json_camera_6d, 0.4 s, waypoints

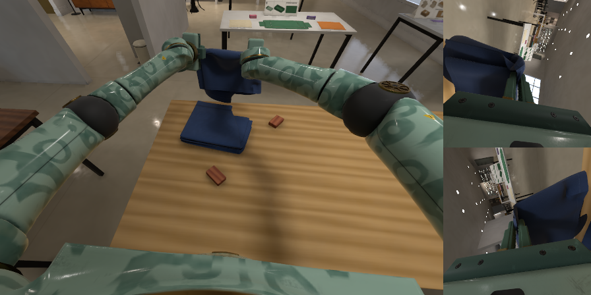R 117 -350 607, 11 -58 81, -3 81 59, 8. L -81 -389 637, 24 -57 79, 7 -80 -60, 7. Base. Camera 1422, 0 -60 -80
{"right": {"position": [0.117, -0.350, 0.607], "rotation": [0.993, 0.090, -0.074, -0.029, 0.808, 0.588], "gripper": 0.008}, "left": {"position": [-0.081, -0.389, 0.637], "rotation": [-0.969, -0.198, 0.151, 0.071, -0.800, -0.595], "gripper": 0.007}, "base": [0.000, 0.000, 0.000]}

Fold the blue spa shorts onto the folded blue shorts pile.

{"right": {"position": [0.117, -0.326, 0.621], "rotation": [0.992, 0.099, -0.081, -0.035, 0.817, 0.576], "gripper": 0.008}, "left": {"position": [-0.081, -0.367, 0.651], "rotation": [-0.968, -0.196, 0.157, 0.069, -0.809, -0.584], "gripper": 0.006}, "base": [0.000, 0.000, 0.000]}
